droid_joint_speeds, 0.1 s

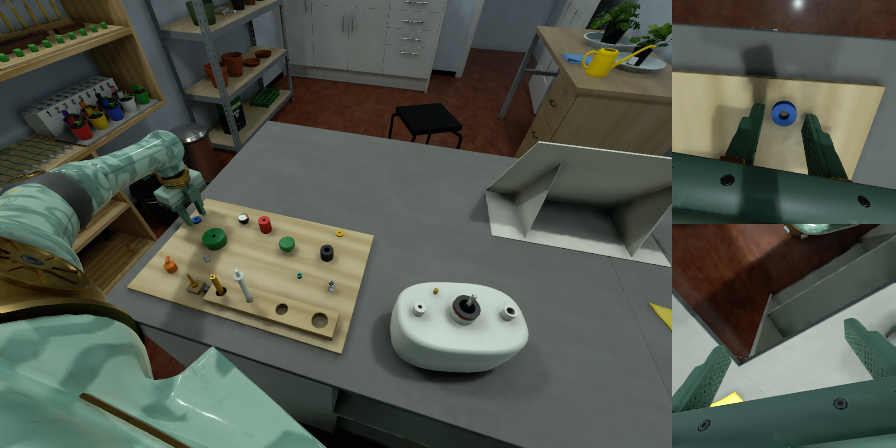R joints 87 78 -90 144 -132 103 -146, 305 -289 189, 0 0 -100, 0 100 0, 110. L joints 32 67 -30 48 103 -87 -85, 371 682 30, 0 -1 -100, 99 16 0, 37. Torso joints 314. Base. Head 35 47. Camera 141 46 599, 56 39 -74, 57 -82 0

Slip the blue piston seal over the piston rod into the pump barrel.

[0.00, -0.01, 0.00, -0.01, 0.00, 0.00, -0.01, 0.00, 0.11, -0.10, -0.02, -0.14, -0.08, -0.01, -0.06, 0.66, 0.000, 0.000, 0.000, 0.00, 0.00, 0.00]
